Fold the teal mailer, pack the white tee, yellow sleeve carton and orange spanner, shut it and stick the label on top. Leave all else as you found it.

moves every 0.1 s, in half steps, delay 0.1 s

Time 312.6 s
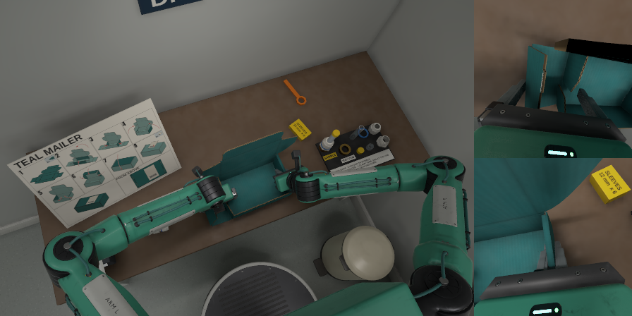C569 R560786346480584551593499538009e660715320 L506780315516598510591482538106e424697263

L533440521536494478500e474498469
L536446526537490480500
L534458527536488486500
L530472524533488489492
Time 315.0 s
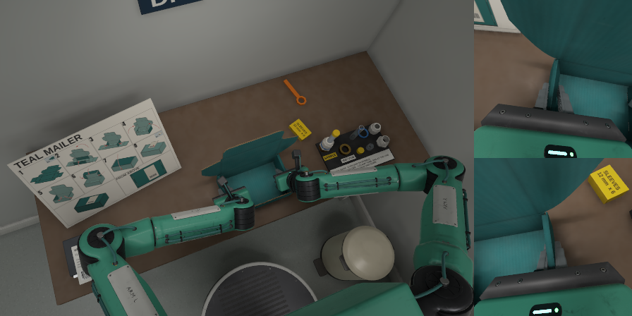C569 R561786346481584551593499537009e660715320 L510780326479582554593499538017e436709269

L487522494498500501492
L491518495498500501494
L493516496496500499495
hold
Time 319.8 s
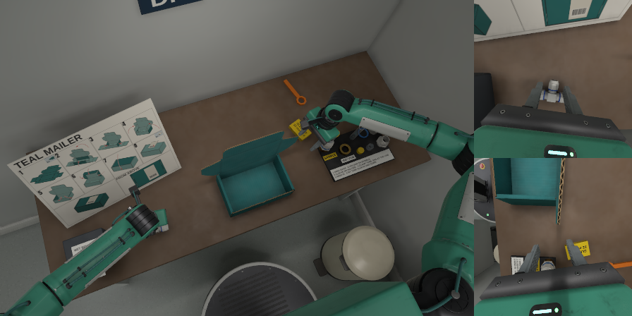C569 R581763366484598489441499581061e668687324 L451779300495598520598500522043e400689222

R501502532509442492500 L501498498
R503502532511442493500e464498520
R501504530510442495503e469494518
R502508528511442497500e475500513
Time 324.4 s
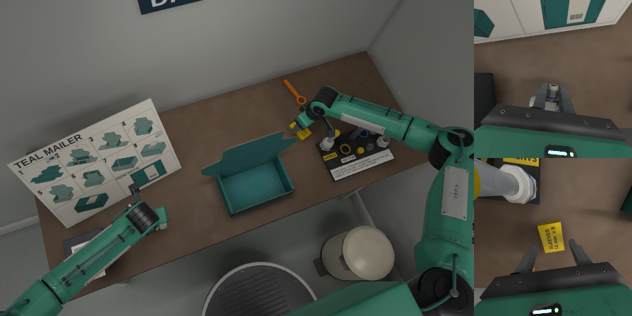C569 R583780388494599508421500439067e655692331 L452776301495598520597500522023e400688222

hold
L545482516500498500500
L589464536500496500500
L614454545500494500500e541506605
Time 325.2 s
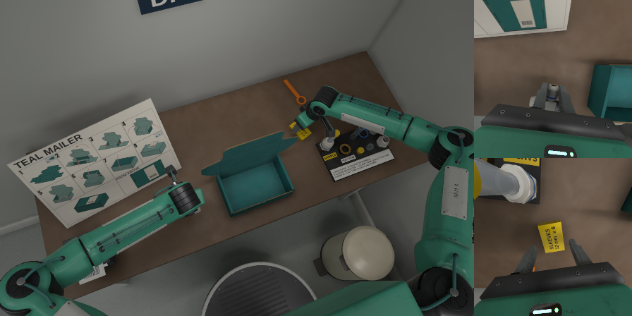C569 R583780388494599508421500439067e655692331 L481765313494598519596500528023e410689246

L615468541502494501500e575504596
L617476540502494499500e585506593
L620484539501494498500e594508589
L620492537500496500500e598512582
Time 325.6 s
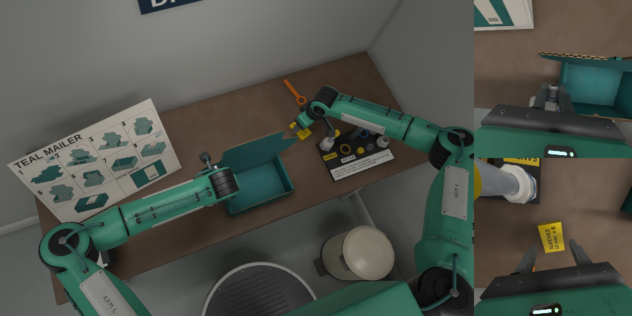C569 R583780388494599508421500439067e655692331 L505760322493598519595500532023e425689266

L618496538500496500500e604512576
L617502542501496498500
L612504551502496499500
L605514559
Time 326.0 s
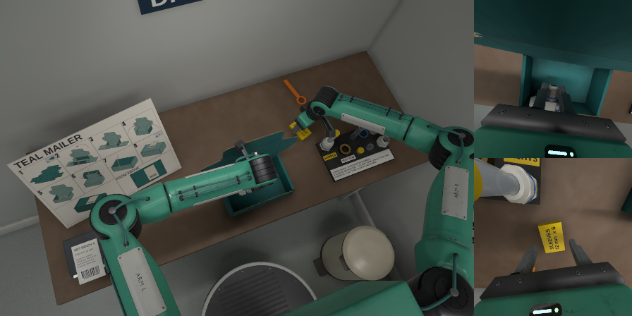C569 R583780388494599508421500439067e655692331 L530760331493598518594500535023e447692282

L594520562e607516539
L557516540
L519504514
hold
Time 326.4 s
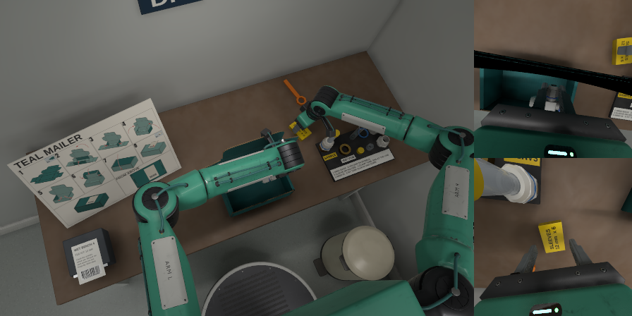C569 R583780388494599508421500439067e655692331 L547763341492598519593500536023e467695290

hold
hold
hold
L497538503
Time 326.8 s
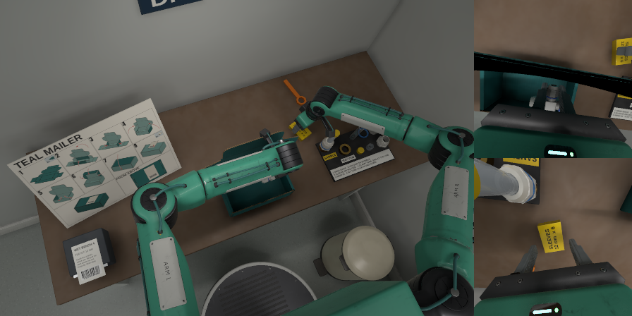C569 R583780388494599508421500439067e655692331 L546763341493598519593500536023e467695290

L494578506
L491596508e519550493
L494586506500500500500
L497564503
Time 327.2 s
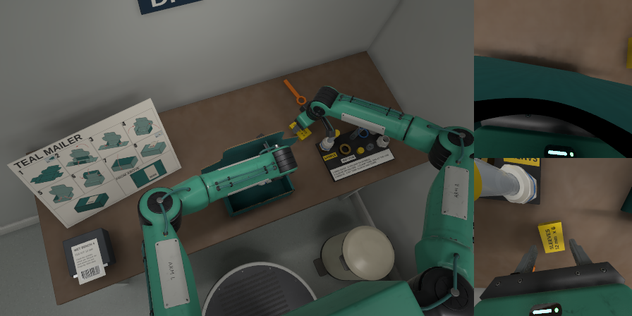C569 R583780388494599508421500439067e655692331 L545778343493598519593500536023e469702289

L499544498500500500514
L498520499
hold
L499498498
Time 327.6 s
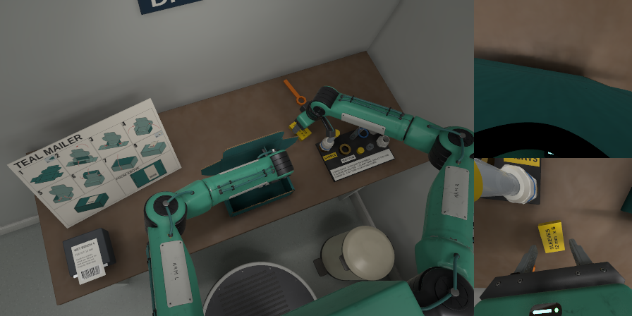C569 R583780388494599508421500439067e655692331 L545787344492598519593500536037e471707288

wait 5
L497496497
hold
hold
L499498498
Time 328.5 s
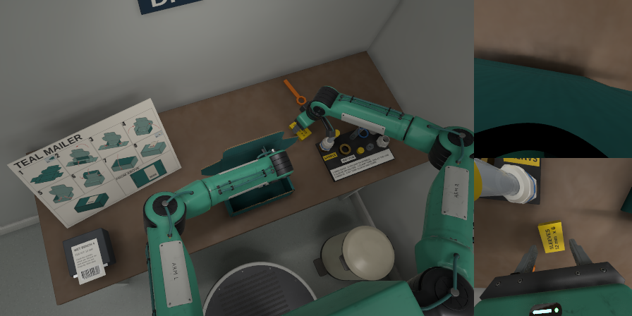C569 R583780388494599508421500439067e655692331 L545787344493598519593500536037e471707288

hold
R499500498498500499500 L499490496
R501516496492500493500 L503446490
R501534496485498487500 L503400482e480448511
R501540496486498490500 L497382470500506500500e468436509
R499534498493500496497 L484394457500512500500e454440501
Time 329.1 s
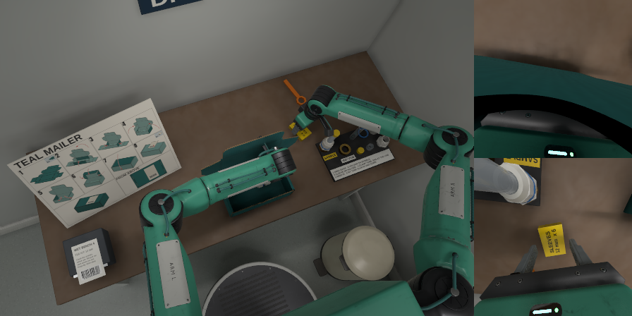C569 R583784388498600503421500439067e651694332 L545776342493598519593500536037e468702289

R501518498501500498496 L453420450502528501500e424452483
L423448449504546501503e398462465
R499496496502500501497 L412468454504556499500e391470452
L416474460502560499500e401470449
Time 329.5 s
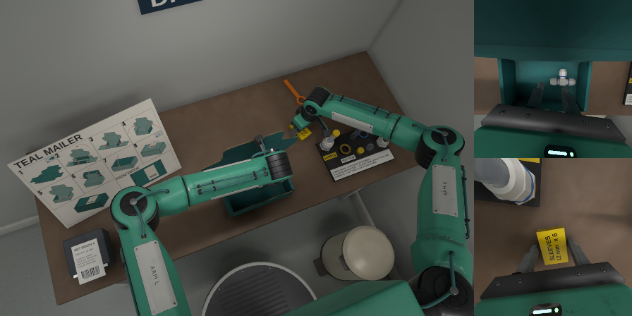C569 R584788388500600500421500439063e648696333 L537760333496598522599500517037e453691286

R501498498500500500497 L423474464502560501500
L427474465502560501500
R501498498500500500497 L429472466504560499500
L427472465504560499500
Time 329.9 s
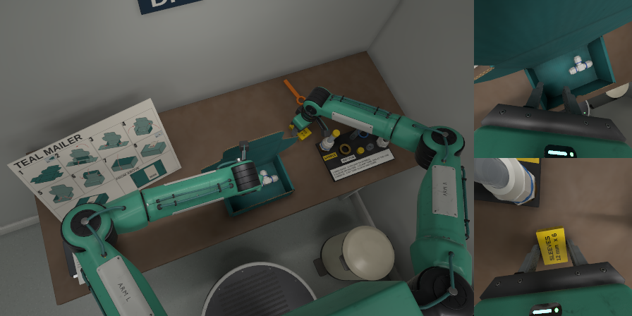C569 R584788388500600500421500438057e648696333 L520754326506597524597500474040e434685274

R499496498500500500497 L426468469502560499503
L427468471503560497500e434470428
R499498498500500500497 L428462476503560497500e441472427
L431458485503560497500e451476435
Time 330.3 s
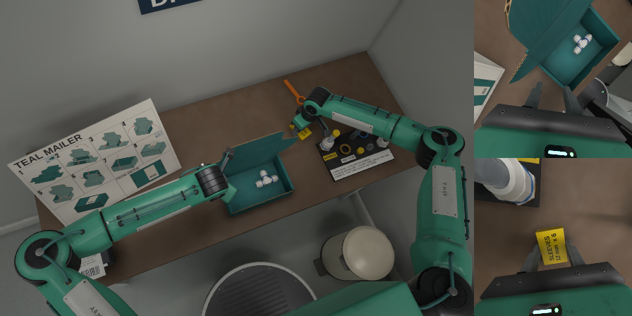C569 R583788388500600500421500439051e648696333 L505748320517596521577500436043e418680259

R501498498e493502502 L436446510503560497500e471480458
Re493500502 L448442539501556498500
L480446573501540498500
R501498498 L513464588500522500500
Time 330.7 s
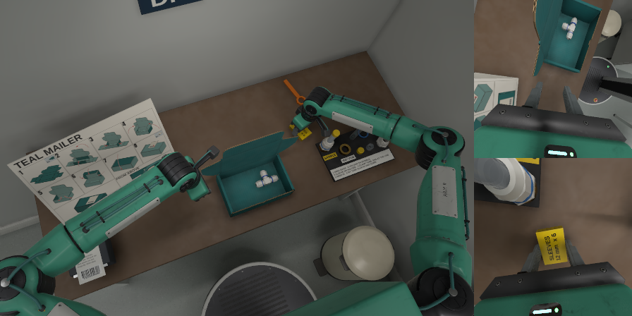C569 R583788388500600500421500439049e648696333 L492738321527595513544500410043e411675249

R501478498 L522480563
R501456498 L511490524
R501442496 L501496498
R497442495
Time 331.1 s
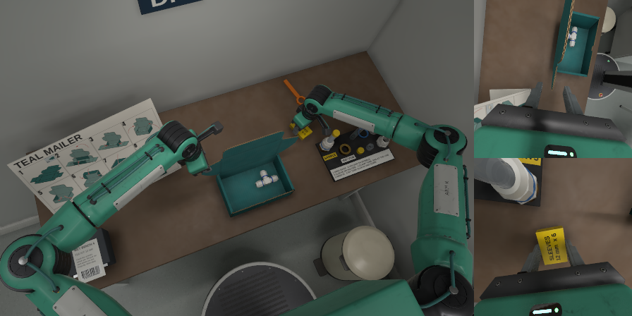C569 R584785388500600500421500439049e650694333 L494733335528595510535499406043e417674258

R499464498
hold
hold
hold
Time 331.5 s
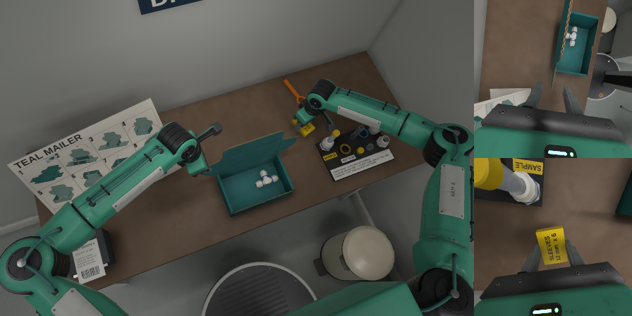C569 R583777388500600500421500439049e651691333 L494733334528595511536500407043e417674258

R501470490500522500500
R501442484500544500500e510474501
R503428482500554500500e518466497
R503432482498554499500e516470496
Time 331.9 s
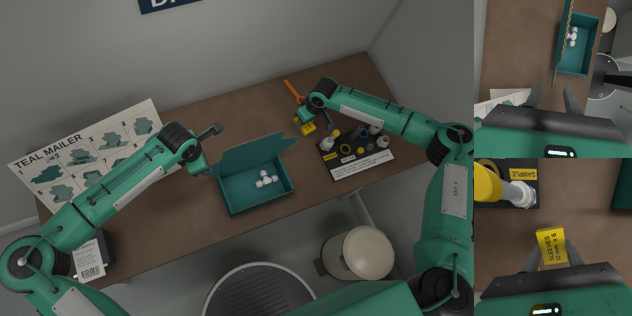C569 R584772387500600500413500451049e653688332 L494733334528595511536500407043e417674258

R504434480498554499500
R502438480498554499500
R503438478498554499500
R504440474498554499500
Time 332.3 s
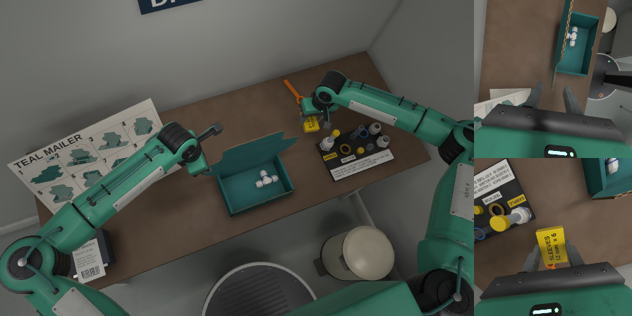C569 R584759383500600499401499488049e658683331 L494733334528595511536500407043e417674258

R504442472498554499500
R504446468498554499500
R503448463498554499500e517478491
R505452457498554499500e517476491
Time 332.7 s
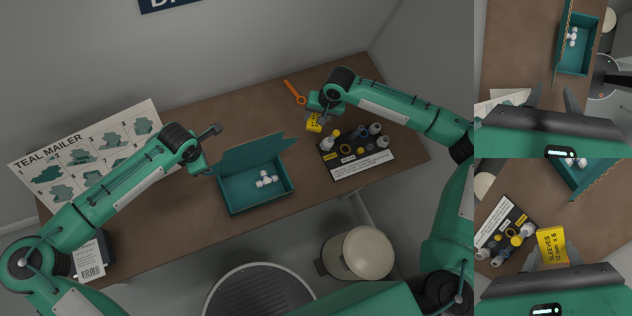C569 R585747378499600499404500527049e662679329 L494733334528595511536500407043e417674258

R504458453498554499500
R505464449498554499500
R500470446498554501500
R499478443498554501500
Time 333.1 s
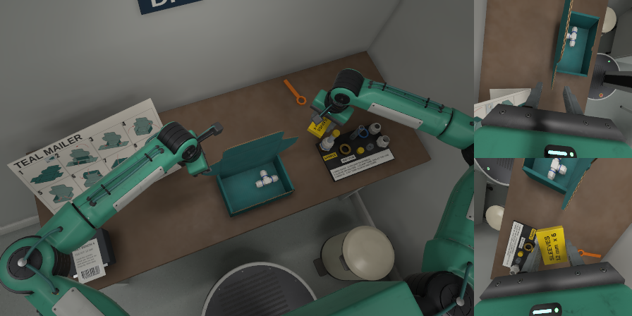C569 R586738368499600499424500565049e669675325 L494733334528595511536500407043e417674258

R493486439498554499500
R487492440500554500500
R481500440499554502500e500500500
R476504442498554501500e494498505
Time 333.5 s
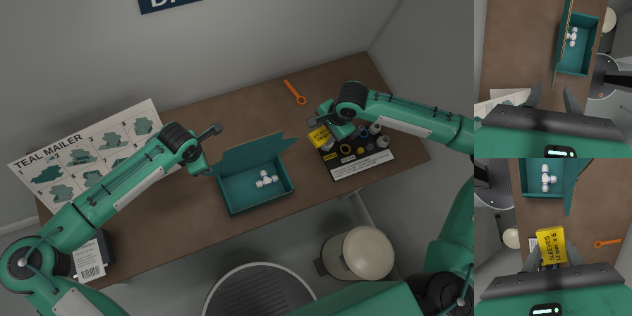C569 R585736357498600499450500587049e671675323 L494733334528595511536500407043e417674258

R473508446498554501500
R468512448500554500500
R463516451500554500500
R458518454498554501500
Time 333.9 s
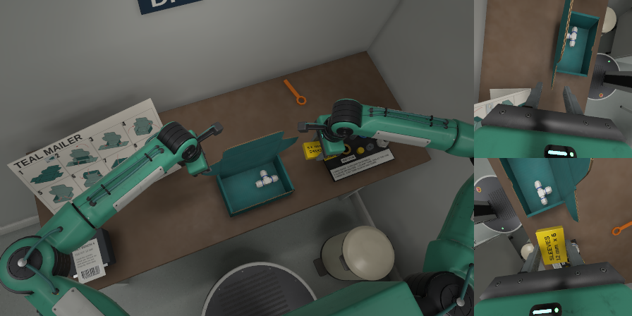C569 R579738346497600500487500599049e670675324 L494733334528595511536500407043e417674258

R456520459499554502500
R455520463499554502500e457510524
R452522466499554502500e454510526
R451522470499554502500e448514526
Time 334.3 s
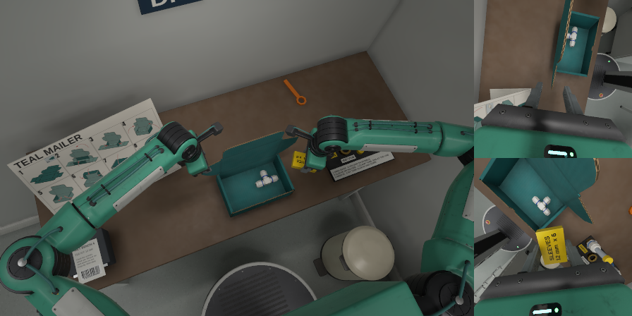C569 R570742338496600501526500597049e664677328 L494733334528595511536500407043e417674258

R447522473500554500500e446518527
R447522475499554502500e440518526
R446522479499554502500
R447522482499554502500
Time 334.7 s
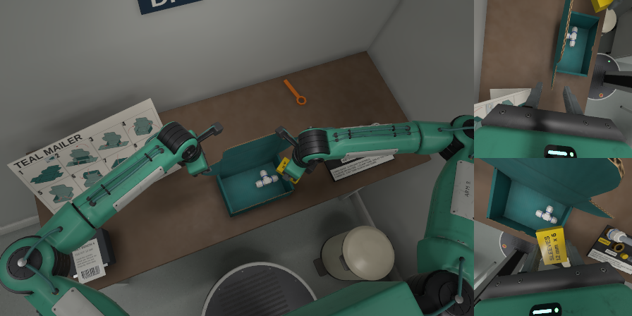C569 R559747333497600503560500580049e653680333 L494733334528595511536500407043e417674258

R445522483500554500500
R441522486500554500500
R428528488500546500500
R413538490500534500500
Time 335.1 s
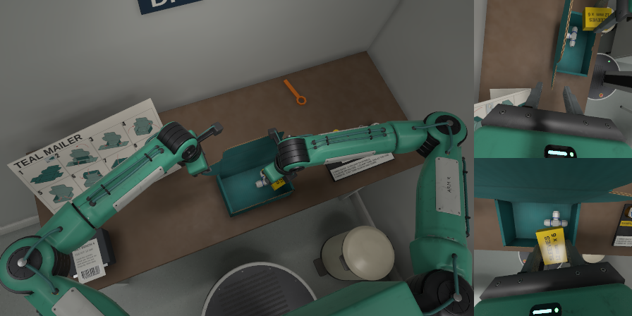C569 R548752330498600504586500551049e640685337 L494733334528595511536500407043e417674258

R399550490501518502500e392534513
R400554490501508502500
R437536495
R478514497
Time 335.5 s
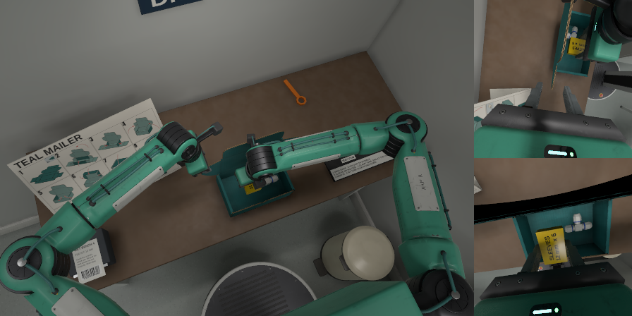C569 R528762329498600505593500536049e619692340 L494733334528595511536500407043e417674258

hold
hold
hold
hold
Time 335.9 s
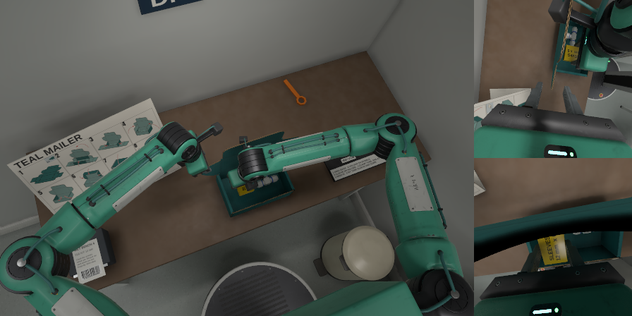C569 R526764328498600505593500536049e616694340 L494733334528595511536500407043e417674258

hold
R502498501
hold
hold
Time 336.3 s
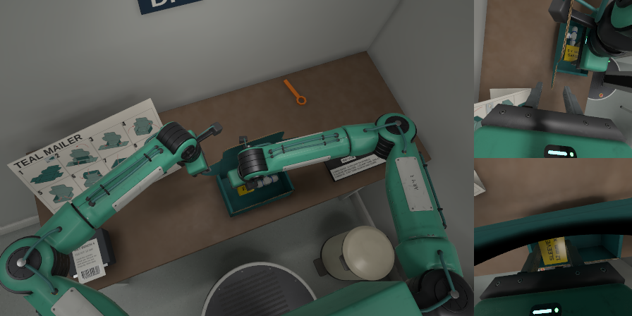C569 R525764329498600505593500536049e617694340 L494733334528595511536500407043e417674258

hold
R498538501
R494576506
R494594506
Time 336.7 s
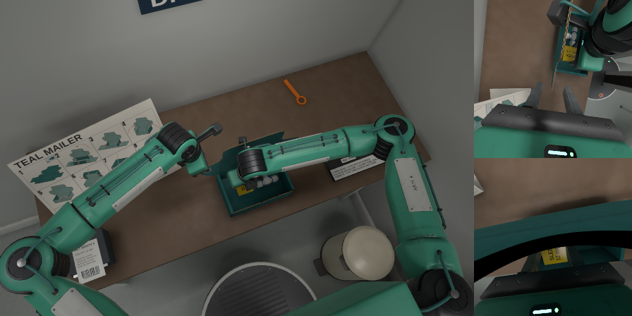C569 R525769329498600505593500536049e616695340 L494733334528595511536500407043e417674258

R495584509e485542489
R499566504e486528491
R500542500500500500514
R501520498
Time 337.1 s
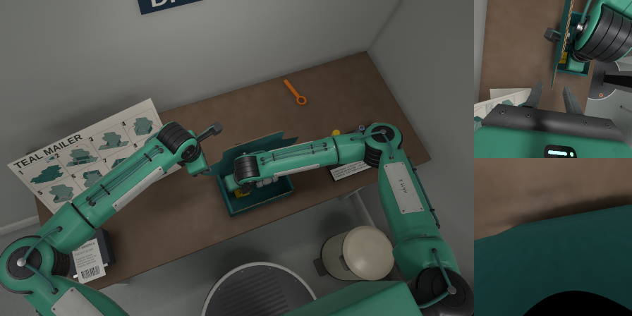C569 R524785331498600505593500536051e614704337 L494733334528595511536500407043e417674258

hold
hold
hold
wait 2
R501446496
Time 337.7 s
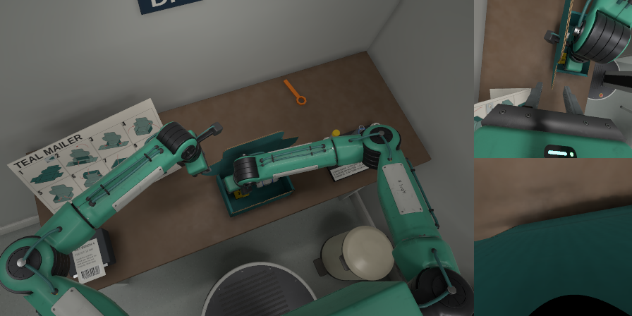C569 R524787331498600505593500536063e613705337 L494733334528595511536500407043e417674258

R506396495
R516378496502500501500e524438516
R536396498502498501497e540442512
R572424510504496501500e572454503
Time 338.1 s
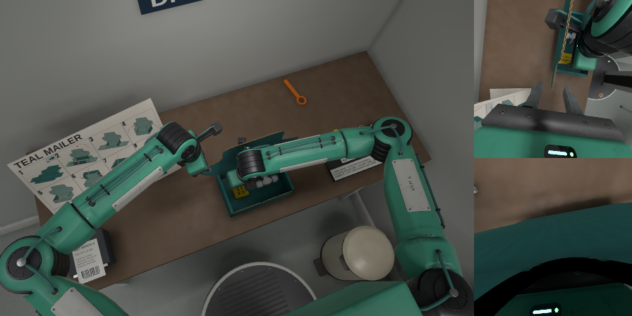C569 R526768330498600505593500536063e616697339 L494733334528595511536500407043e417674258

R604452523506494502497e605464492
R620468532508494502500
R621470535508494502497
R619470541508494502500
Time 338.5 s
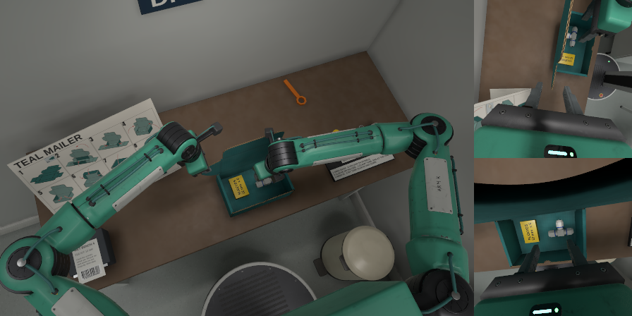C569 R547758335496599510592500540054e636689338 L494733334528595511536500407043e417674258

R614470545508494502497e618470455
R611470553508494502500e610472448
R605470561508492502497e600474445
R594474577506492502500e575480452
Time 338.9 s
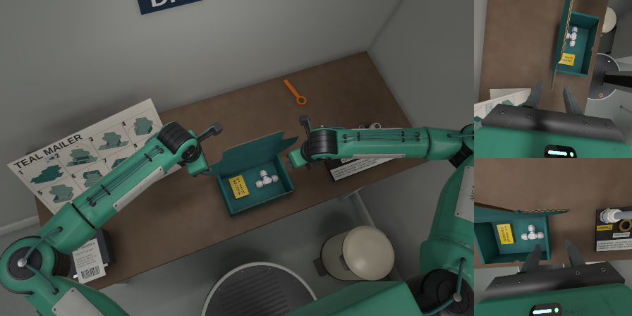C569 R570752346493599515590500544048e662683328 L494733334528595511536500407043e417674258

R579480591508494502497e553486462
R555488607507494504500e527490481
R534502615507494504497
R512516619508494502500
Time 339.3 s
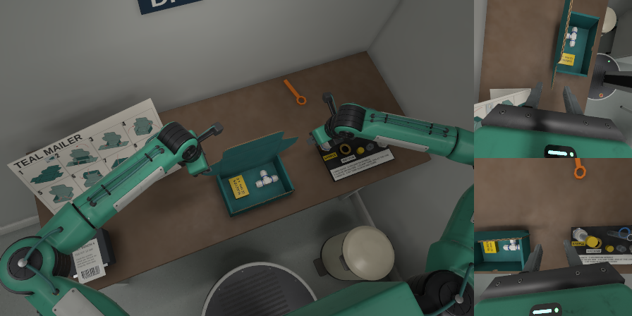C569 R585749366489598518587501549042e675679320 L494733334528595511536500407043e417674258

R495530618510494503497
R486546613509492505500
R485554610509494505497
R486558609507494504500e429530539
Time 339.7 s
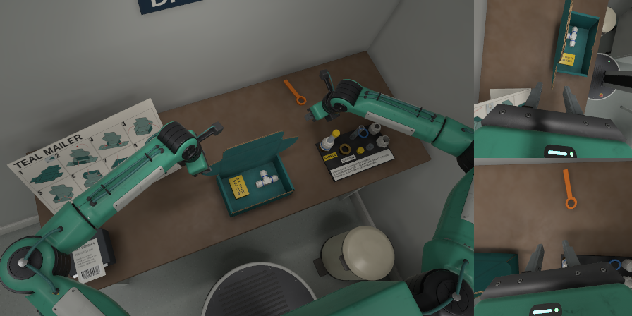C569 R585757390485596522585501553036e669683324 L494733334528595511536500407043e417674258

R485556610505496504500e421530539
R486550613506496502500e411534540
R487550611e396546539
R485562602e383552535
